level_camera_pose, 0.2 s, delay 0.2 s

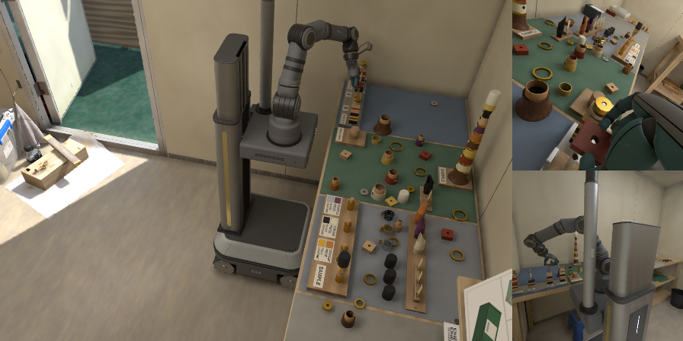R 446 1170 1713, 32 95 -2, -25 6 -97, 20, tips 14 17 91, 14 61 92, 6 38 54. Base. Camera 1318, 0 70 71, 100 -1 0
R611793678532595498475506403020t500500500i500500500m500500500 B500500500

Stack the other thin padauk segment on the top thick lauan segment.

R614794681535594497476506403005t500503499i501496499
